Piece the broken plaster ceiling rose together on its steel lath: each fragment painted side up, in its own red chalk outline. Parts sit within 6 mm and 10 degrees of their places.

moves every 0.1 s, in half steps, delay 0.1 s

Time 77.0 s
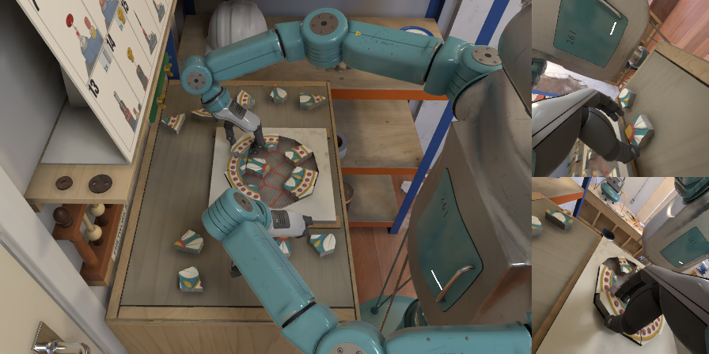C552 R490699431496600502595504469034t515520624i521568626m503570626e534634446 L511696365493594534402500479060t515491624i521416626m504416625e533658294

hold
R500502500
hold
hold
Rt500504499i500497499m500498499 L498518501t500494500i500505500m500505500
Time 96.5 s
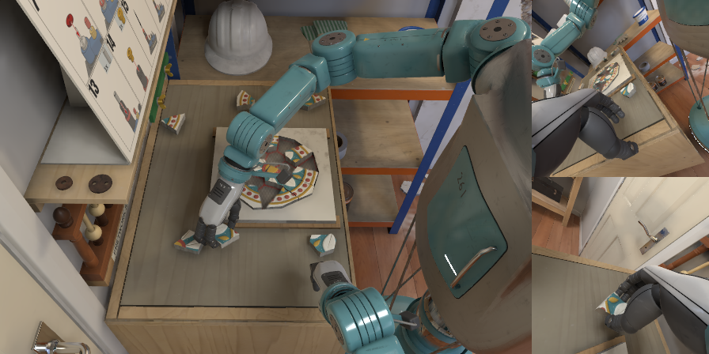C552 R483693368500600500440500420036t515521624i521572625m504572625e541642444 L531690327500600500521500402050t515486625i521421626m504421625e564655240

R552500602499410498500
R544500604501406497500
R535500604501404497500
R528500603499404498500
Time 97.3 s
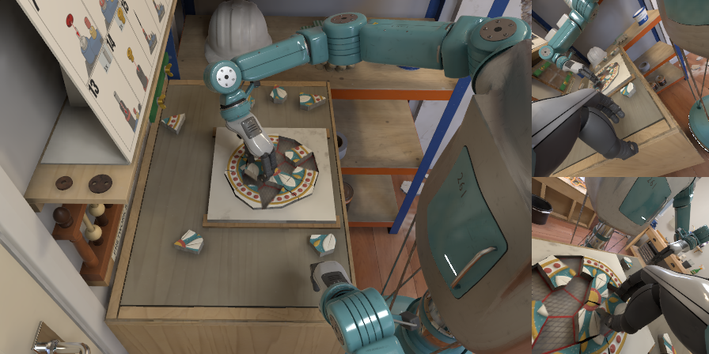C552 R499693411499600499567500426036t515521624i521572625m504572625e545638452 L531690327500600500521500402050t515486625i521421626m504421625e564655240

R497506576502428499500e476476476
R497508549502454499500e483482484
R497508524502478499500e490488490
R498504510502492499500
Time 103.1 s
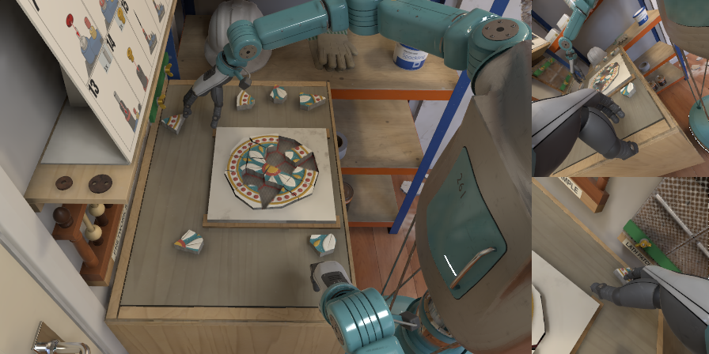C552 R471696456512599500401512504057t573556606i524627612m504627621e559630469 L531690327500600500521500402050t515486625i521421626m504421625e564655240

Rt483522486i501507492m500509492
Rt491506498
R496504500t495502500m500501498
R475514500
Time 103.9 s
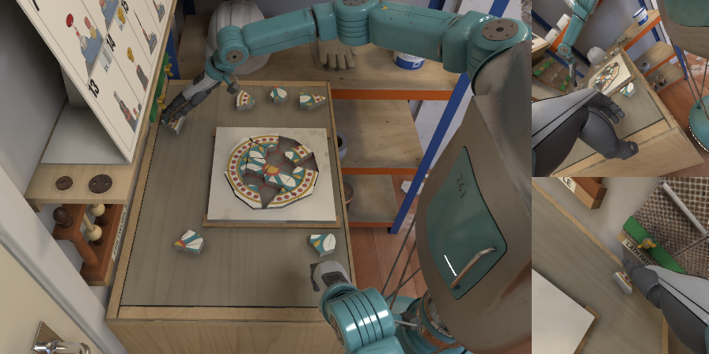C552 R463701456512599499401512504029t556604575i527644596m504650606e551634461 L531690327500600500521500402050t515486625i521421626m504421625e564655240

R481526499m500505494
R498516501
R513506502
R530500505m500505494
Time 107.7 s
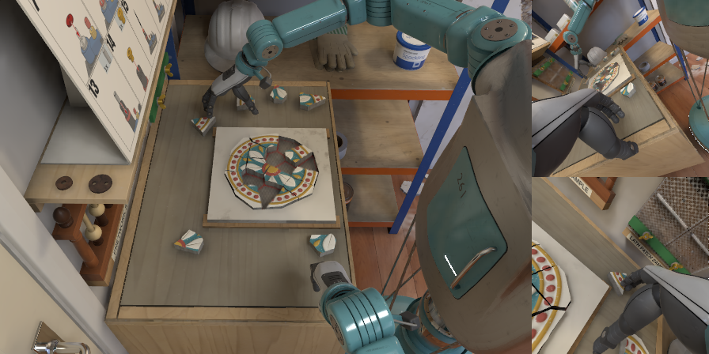C552 R481696457511599500401511504096t515488623i521604624m504606625e568629475 L531690327500600500521500402050t515486625i521421626m504421625e564655240

R409498494501504515500t500512500i500495500m500488500
R420508495502504512500t500510500i500496500m500490500
R450514495501502511500t500502500i500496500m500499500
R477512499t500502500i500498500m500499500
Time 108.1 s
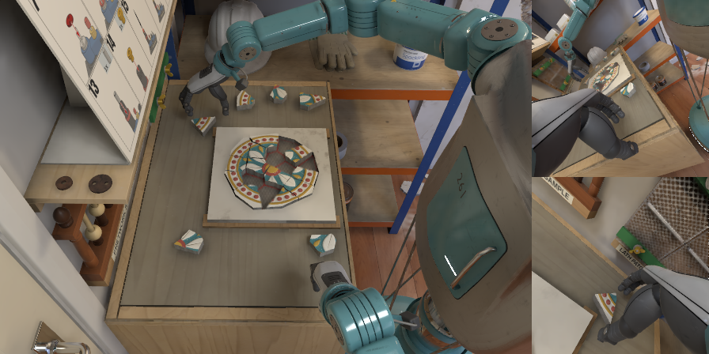C552 R465695456503600500400503507074t515502624i521591625m504592625e558632468 L531690327500600500521500402050t515486625i521421626m504421625e564655240

Rt500502500m500499500
Rt500507500i500499500m500497500
Rt500499500i501500500m499500500
Rt500503500i500497500m500499500
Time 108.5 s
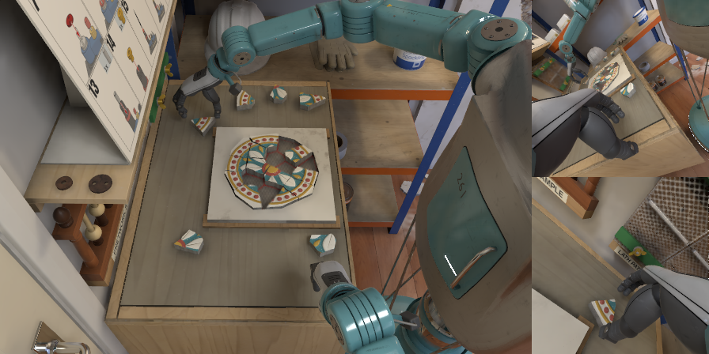C552 R462697456500600500400500507069t515505625i521588625m504590625e556633466 L531690327500600500521500402050t515486625i521421626m504421625e564655240

Rt500499500i500501500m500498500
Ri500501500e503520496
Rm500499500e506534494
R500500500e507536492
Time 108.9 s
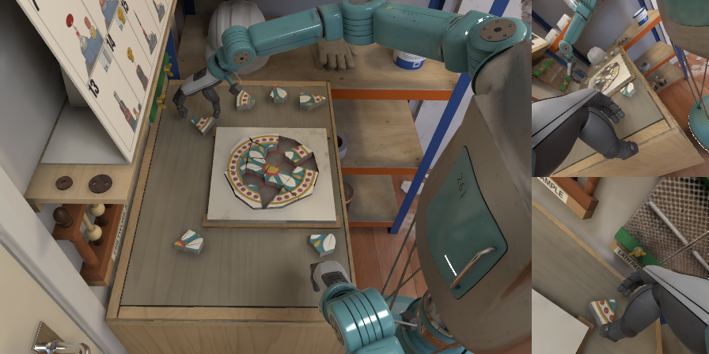C552 R462696456500600500400500507067t515506625i521588625m504588625e556635466 L531690327500600500521500402050t515486625i521421626m504421625e564655240

Re506534490
R500500500e505536488
Re503536485
Re502536483
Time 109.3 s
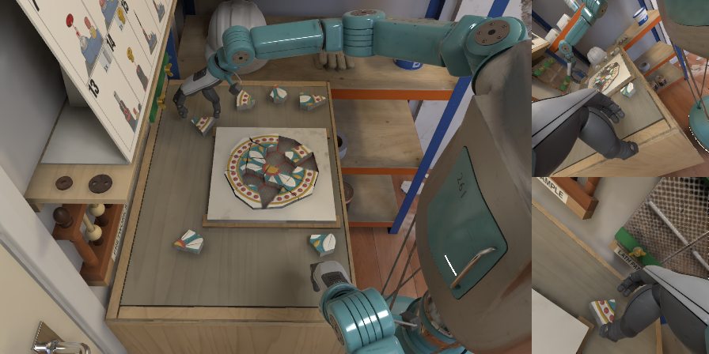C552 R462696456500600500400500507067t515506625i521588625m504588625e557642463 L531690327500600500521500402050t515486625i521421626m504421625e564655240

Re501536481
Re499536478
Re498534476
Re498534471
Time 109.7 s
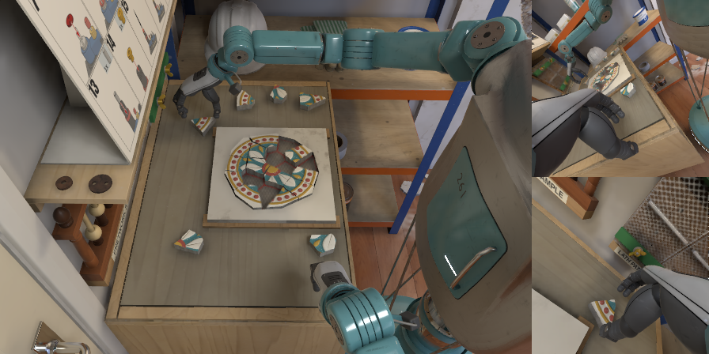C552 R462696456500600500400500507067t515506625i521588625m504588625e558650459 L531690327500600500521500402050t515486625i521421626m504421625e564655240

Re496534468
Re494530467
hold
hold
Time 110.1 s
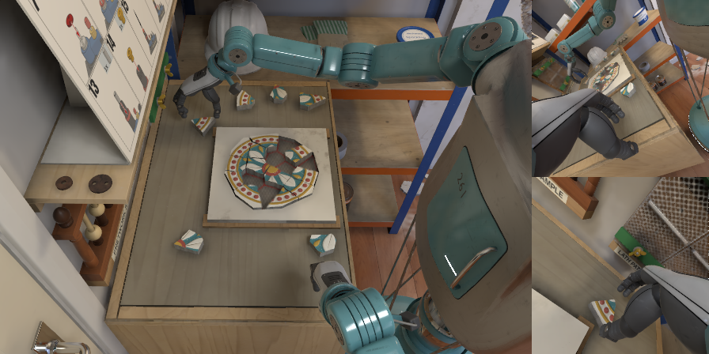C552 R462696456500600500400500507067t515506625i521588625m504588625e557657453 L531690327500600500521500402050t515486625i521421626m504421625e564655240

hold
R500514500t500502500i500497500m500497500
R501530502t500504500i500495500m500495500
R500534500i500495500m500495500
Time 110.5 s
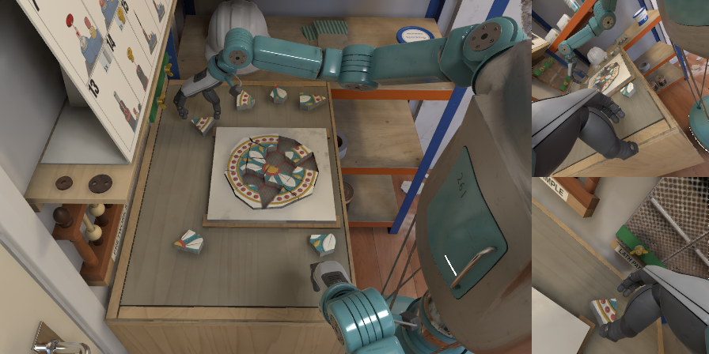C552 R462699456500600500400500507065t515507625i521587625m504587625e557658452 L531690327500600500521500402050t515486625i521421626m504421625e564655240

R500528500t500504500i500495500m500495500
Rt500504500i500495500m500495500
R502506499t500504500i500495500m500495500
Rt500504500i500495500m500495500
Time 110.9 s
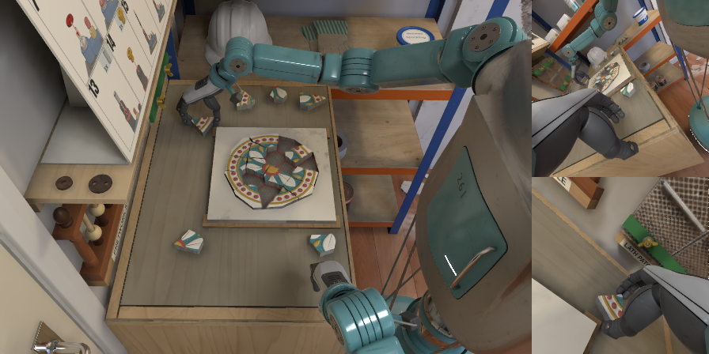C552 R462703456500600500400500507054t516511625i521580625m504580625e557659451 L531690327500600500521500402050t515486625i521421626m504421625e564655240

Rt500504500i500495500m500495500
Rt500504500i500495500m500495500
Rt500499500i500495500m500495500
Rt500503500i500499500m500499500
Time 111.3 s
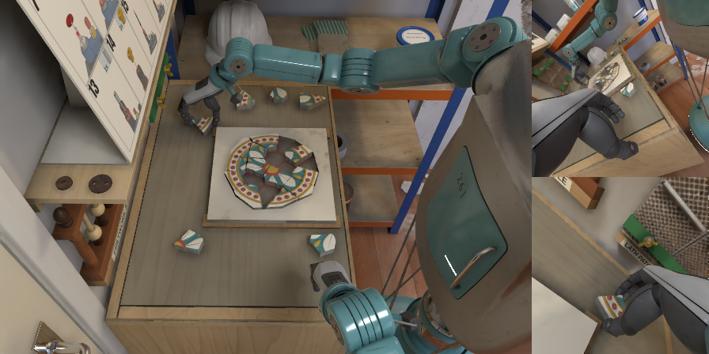C552 R462703456500600500400500507046t516514625i521575626m504575626e558660451 L531690327500600500521500402050t515486625i521421626m504421625e564655240

Rt500508499i500497499m500499499
Rt500511499
Rt500510499i500495499m500497499
Rm500496499
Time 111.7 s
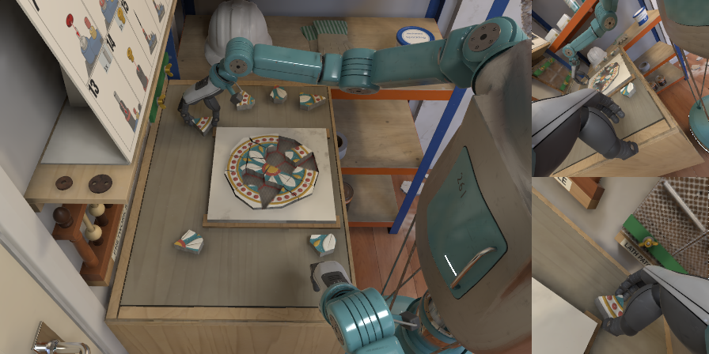C552 R462703456500600500400500507045t515516624i521575625m504576625e558659451 L531690327500600500521500402050t515486625i521421626m504421625e564655240

R500494500m500495499
R500474500
R502454499
R512454493500498500500
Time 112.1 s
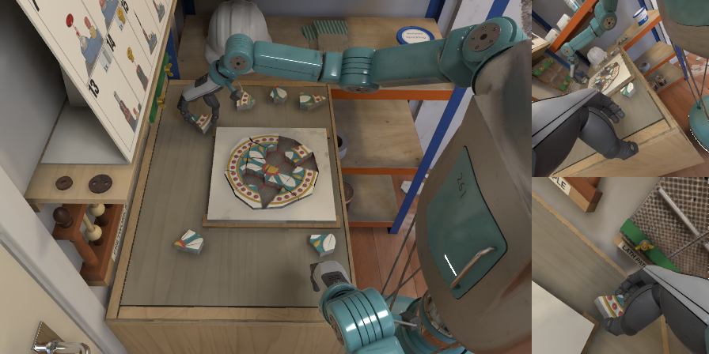C552 R462700456500600500400500507044t515516625i522574625m504575625e558659452 L531690327500600500521500402050t515486625i521421626m504421625e564655240

R530464484500494500500
R563480469500484500500
R593490453500476500500
R610498444499472498500
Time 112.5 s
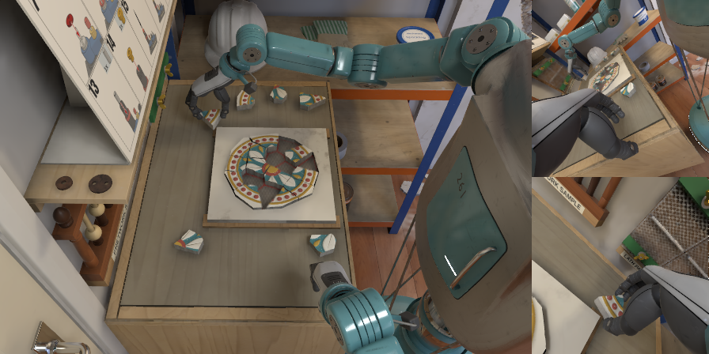C552 R471693451499600501400499499044t515516625i522574625m504575625e564660456 L531690327500600500521500402050t515486625i521421626m504421625e564655240

R616500441499470498500e590518538
R617502440499470498500
R617500440499470498500
R617500440499470498500
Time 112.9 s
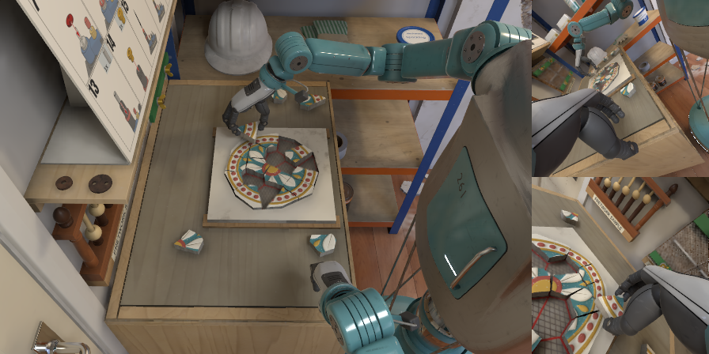C552 R496693438499600501403499477044t515516625i522574625m504575625e583664465 L531690327500600500521500402050t515486625i521421626m504421625e564655240

R616502441499470498500
R613504440499470498500
R606504444499472498500e569490511
R577508461499480498500
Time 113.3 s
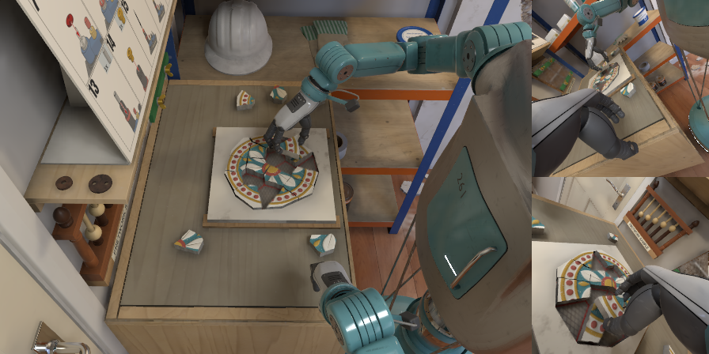C552 R520693425499600501410500457044t515516625i522574625m504575625e601661470 L531690327500600500521500402050t515486625i521421626m504421625e564655240

R545510478499490498500
R518508491499496498500
hold
R500500500
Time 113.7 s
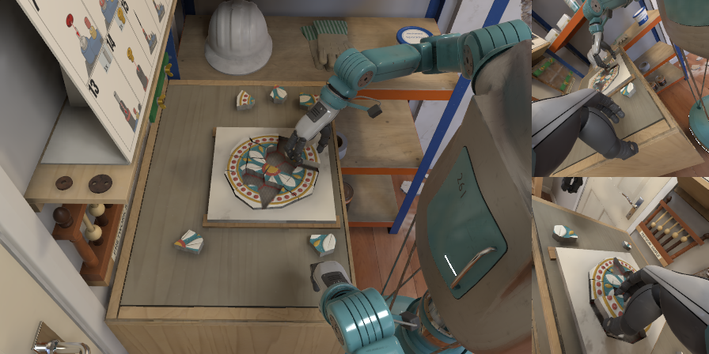C552 R529695420500600500413500450044t515516625i522574625m504575625e609661471 L531690327500600500521500402050t515486625i521421626m504421625e564655240

hold
R500500500
R497504499
R495508496
R496512497497500504500
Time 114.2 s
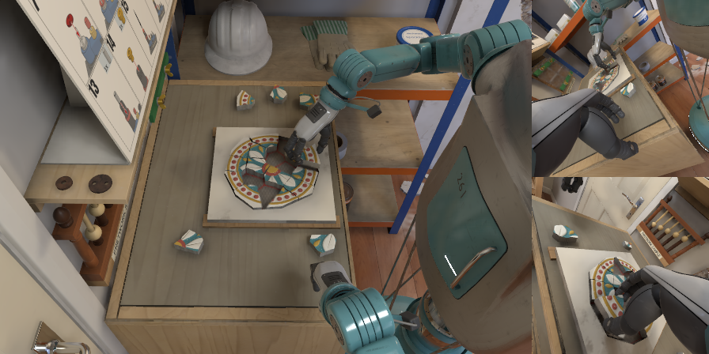C552 R529695420500600500413500450044t515516625i522574625m504575625e609661470 L531690327500600500521500402050t515486625i521421626m504421625e564655240

R500514500493500508500
R505512502492500511500
R506508503491500514500
R505508504493500513500
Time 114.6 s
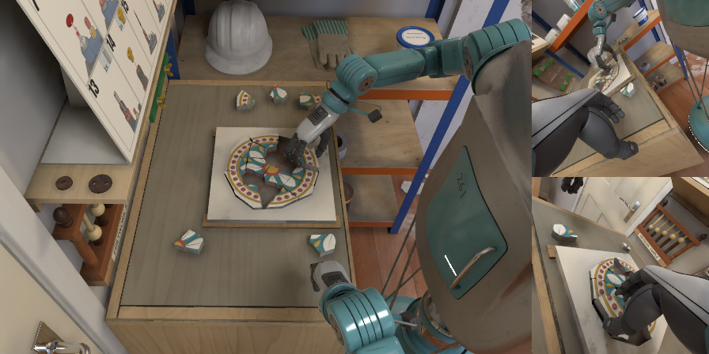C552 R529698420494600496413493450044t515516625i522574625m504575625e613662469 L531690327500600500521500402050t515486625i521421626m504421625e564655240

R504510503496500509500
R503506501497500504500
hold
R500500500
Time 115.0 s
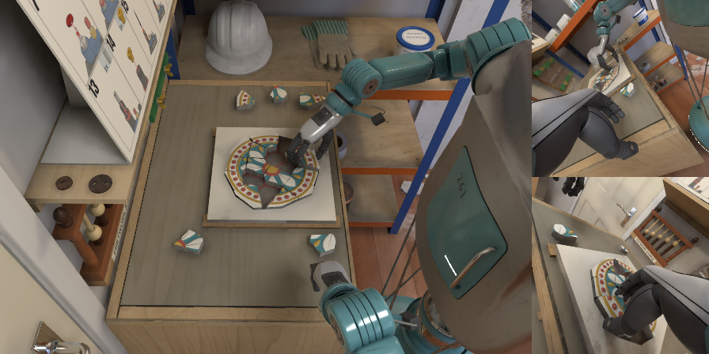C552 R529699420488599493414486451044t515516625i522574625m504575625e619663467 L531690327500600500521500402050t515486625i521421626m504421625e564655240

hold
Rt501506499i499496499m501497499
Rt500502500i500499500m500499500
R497500499t500499500i500501500m500501500
Rt500499500i500502500m500502500
R497498499t500499500i500502500m500502500
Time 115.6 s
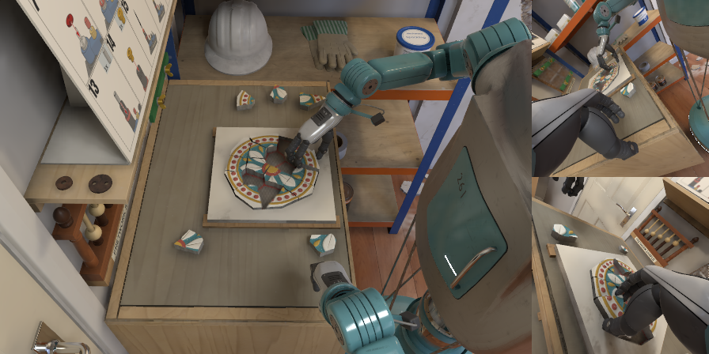C552 R529699420488599493414486451046t515514625i522575625m504576625e619663467 L531690327500600500521500402050t515486625i521421626m504421625e564655240

R499486498t500498500i500503500m500503500
R498472501t500495500i500507500m500506500
R490472512503506501500t500492500i500511500m500510500
R478478527508514502500
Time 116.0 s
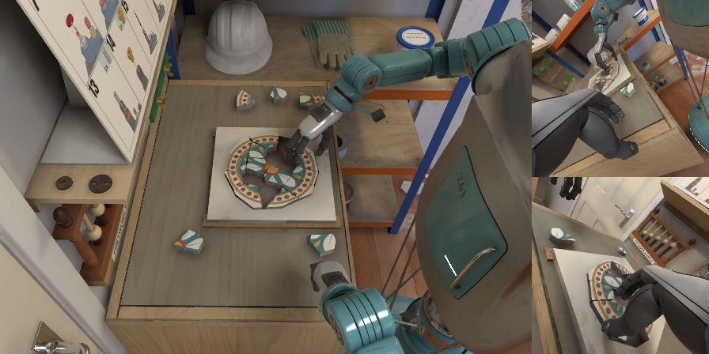C552 R528696420488599493414486451055t515511625i522580625m504581625e618662468 L531690327500600500521500402050t515486625i521421626m504421625e564655240

R454488558517528502500t500496500
R431494587524542503500
R419500602528552501500
R414500607530554497500
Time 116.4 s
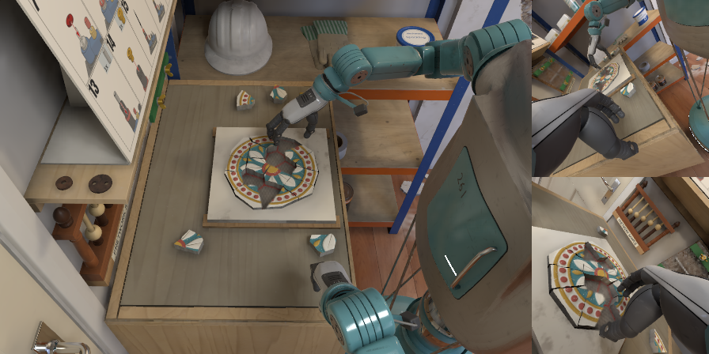C552 R517693435487599509405490472067t515506625i522587625m504588625e611663468 L531690327500600500521500402050t515486625i521421626m504421625e564655240

R411500609531554495500
R411502609531552495500
R411504606529550491500
R417506599527546490500
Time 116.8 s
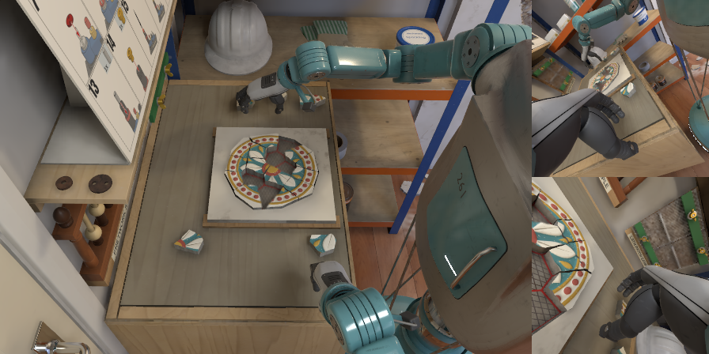C552 R499694460500594533400497509067t515506625i522587625m504588625e592665466 L531690327500600500521500402050t515486625i521421626m504421625e564655240

R438510571519534492500
R465514541512520496500
R486512516508508498500
hold
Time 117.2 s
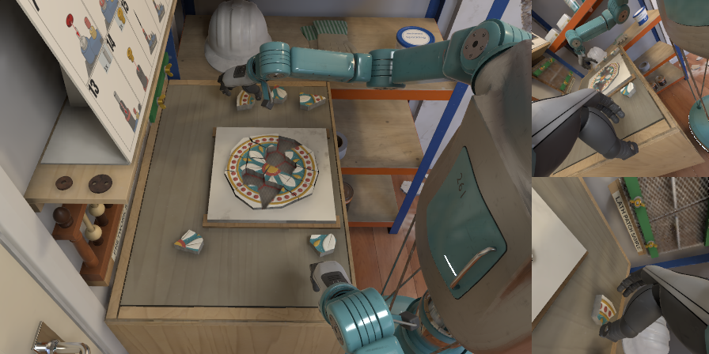C552 R488695474514589542405500531067t515506625i522587625m504588625e575665460 L531690327500600500521500402050t515486625i521421626m504421625e564655240

R500502500
hold
R501504502t500503500i499496500m500497500
R502520508497500499500t500505500i499494500m500495500
R504536516i500494500
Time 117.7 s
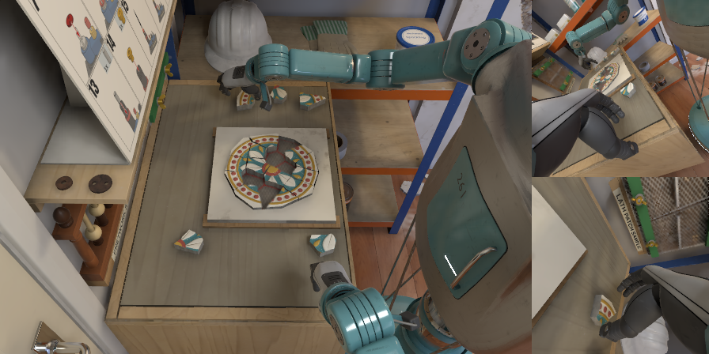C552 R488696474514589544405500531066t515506625i521587625m504587625e575665460 L531690327500600500521500402050t515486625i521421626m504421625e564655240

R505540518t500504500i500495500m500495500
R504532516t500504500i500495500m500495500
R503520510i500495500m500495500
Rt500504500i500495500m500495500
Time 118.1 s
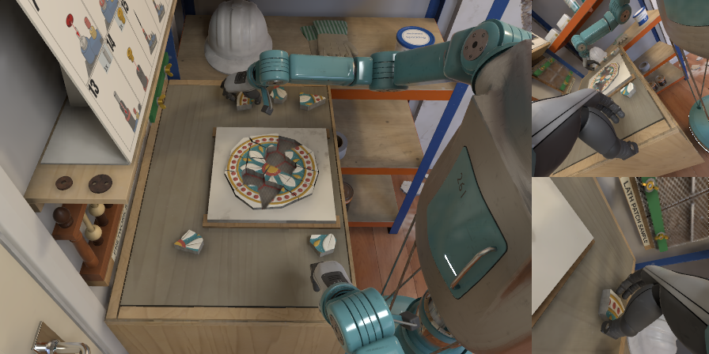C552 R489703477515589542405501531054t516511625i521579625m504581625e577666460 L531690327500600500521500402050t515486625i521421626m504421625e564655240

Rt500504500i500495500m500495500
Rt500504500i500495500m500495500
Rt499500500i500499500m500495500
Rt500504500i500499500m500499500
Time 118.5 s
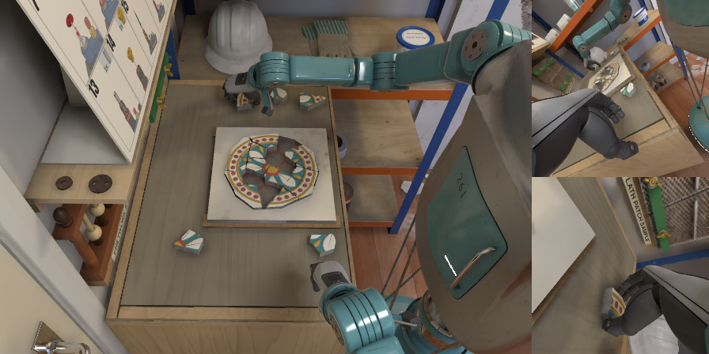C552 R489704478514589543405501531045t516514625i521574625m504575626e577666460 L531690327500600500521500402050t515486625i521421626m504421625e564655240

Rt500508499i500497499m500499499
Rt500510499i500496499
Rt500510499i500495499m500496499
hold
hold
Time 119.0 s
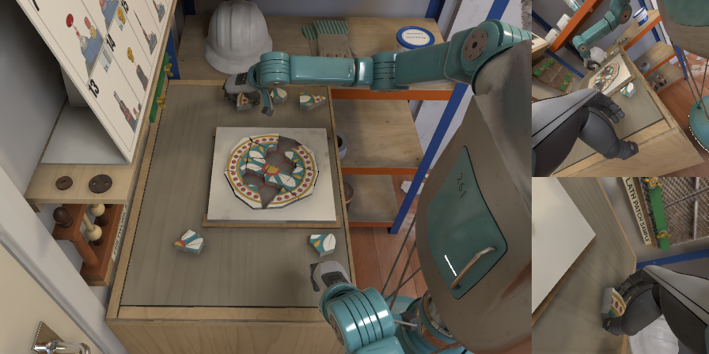C552 R489704478514589543405501531044t515516625i521574625m504575625e577666460 L531690327500600500521500402050t515486625i521421626m504421625e564655240

R499494498
R496474488
R491454475501498502500
R490456469500488500500
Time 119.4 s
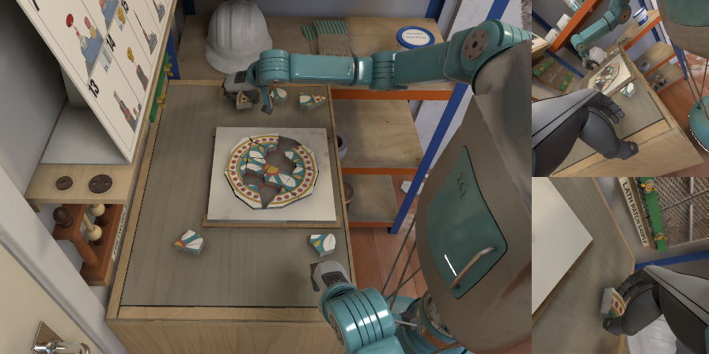C552 R489701476514589543405500531044t515516625i521574625m504575625e577666460 L531690327500600500521500402050t515486625i521421626m504421625e564655240

R487470462500474500500
R474480434500446500500
R460488403500420500500
R453494387500406500500
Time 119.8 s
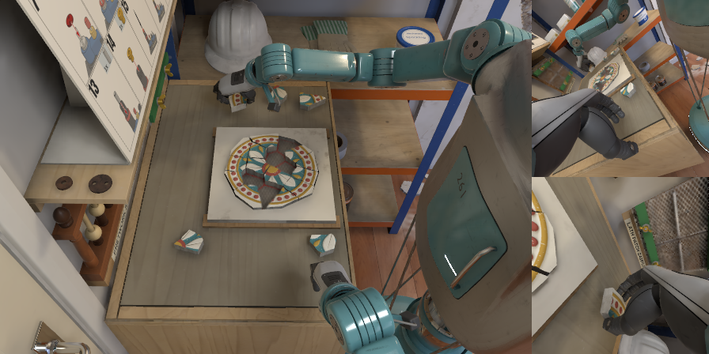C552 R484695464501589545400500502044t515516625i521574625m504575625e576665461 L531690327500600500521500402050t515486625i521421626m504421625e564655240

R452498380500402500500
R451500383499400498500
R450500384497398499500
R448498385498398501500
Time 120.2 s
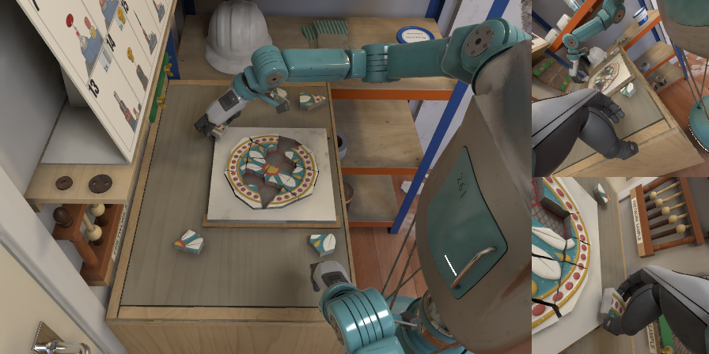C552 R472694439472589535424502435044t515516625i521574625m504575625e571661461 L531690327500600500521500402050t515486625i521421626m504421625e564655240

R447500388498400501500e415482439
R450500397498410501500
R455502406498420501500
R464504424498434501500
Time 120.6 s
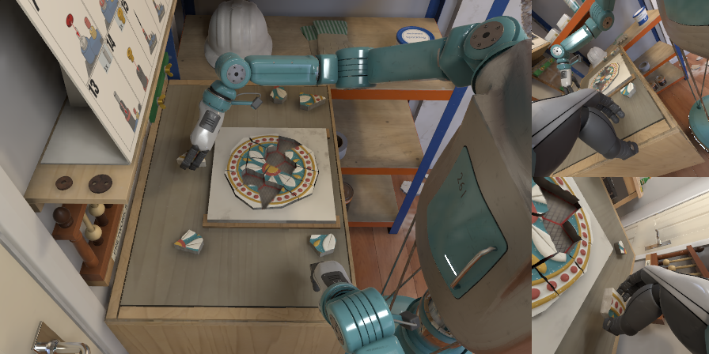C552 R460695415456589508484501401044t515516625i521574625m504575625e554656450 L531690327500600500521500402050t515486625i521421626m504421625e564655240

R475506448498454501500
R488506473500474500500
R495504491
hold
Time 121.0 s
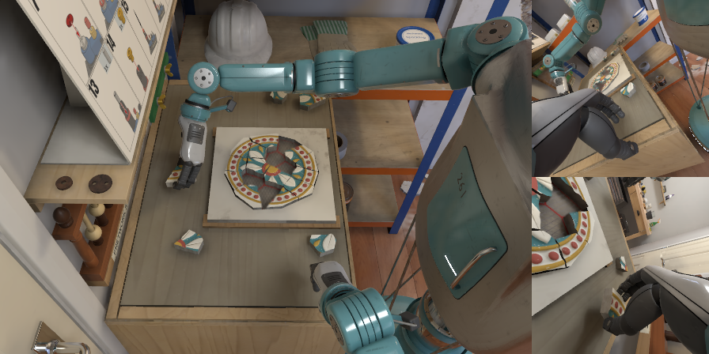C552 R456696405456589493514500401044t515516625i521574625m504575625e540649435 L531690327500600500521500402050t515486625i521421626m504421625e564655240

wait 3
Rt501508499m501496499
hold
hold
R502510499501498502500
R504520498
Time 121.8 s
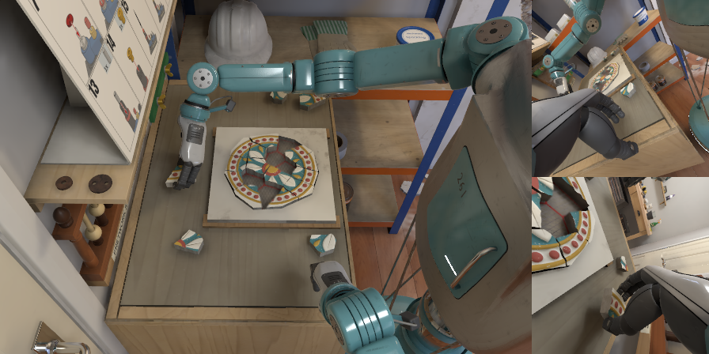C552 R455696405456589494513500401044t516516625i521574625m504575625e540648435 L531690327500600500521500402050t515486625i521421626m504421625e564655240

R503522496
R501518497
R500520500
R500522500
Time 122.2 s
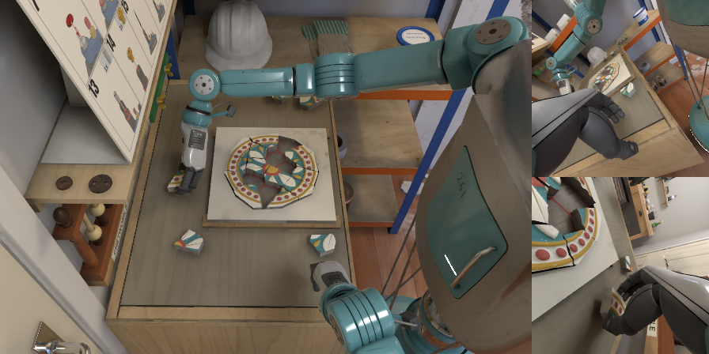C552 R456700404455589494514500401044t516516625i521574625m504575625e540650434 L531690327500600500521500402050t515486625i521421626m504421625e564655240

R500518500
R500514500
hold
hold
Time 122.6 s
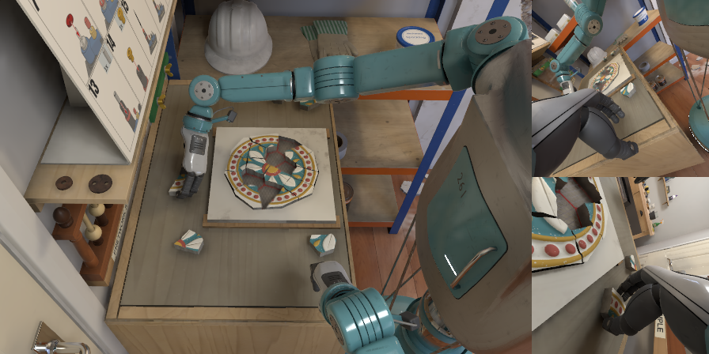C552 R456704405455589494514500401044t516516625i521574625m504575625e540650432 L531690327500600500521500402050t515486625i521421626m504421625e564655240

R500500500
hold
Rt500506499i500496500m500497499
Rt500502500i500499500m500499500
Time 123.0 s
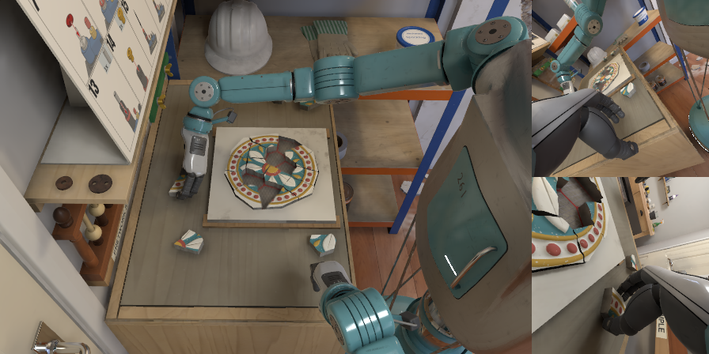C552 R456704405455589494514500401045t516515625i521574625m504575626e540650432 L531690327500600500521500402050t515486625i521421626m504421625e564655240

Rt500499500i500501500m500501500
Rt500499500i500502500m500502500
Rt500498500i500502500m500502500
Rt500498500i500503500m500503500
Rt500495500i500507500m500506500
Rt500494500i500509500m500508500
hold
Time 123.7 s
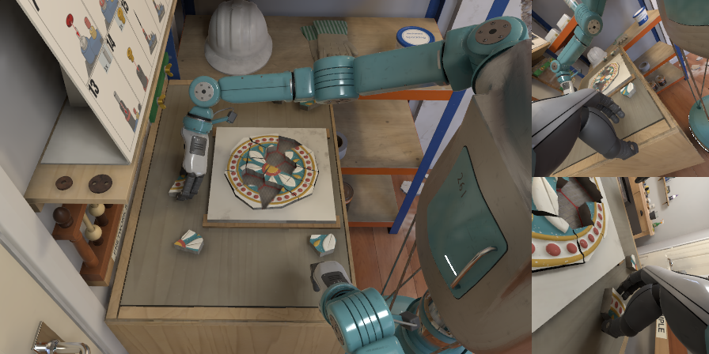C552 R456704405455589494514500401054t516511625i521580625m504581626e540650432 L531690327500600500521500402050t515486625i521421626m504421625e564655240

Ri500504500
hold
Rt499500500
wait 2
R500496500
R500474500
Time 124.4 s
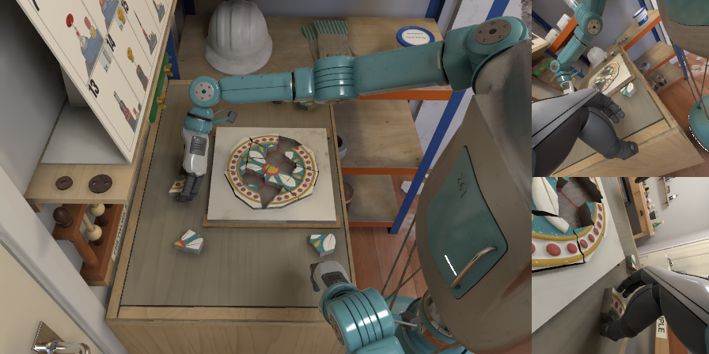C552 R456704405455589494514500401063t515507625i522585625m504585626e540650432 L531690327500600500521500402050t515486625i521421626m504421625e564655240

R500454500
R500452500499510498500
R500462500500524496500
R498478496500552491500
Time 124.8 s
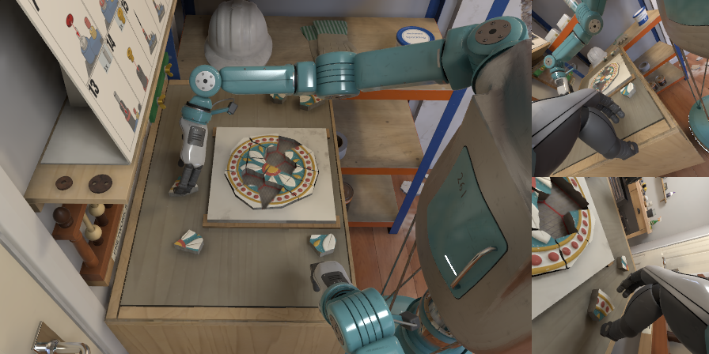C552 R456696405456589496509500400063t515507625i522585625m504585626e541650435 L531690327500600500521500402050t515486625i521421626m504421625e564655240

R497490495498578488500
R497498495494590485500
R495498496492596484500
R495498498488598486500
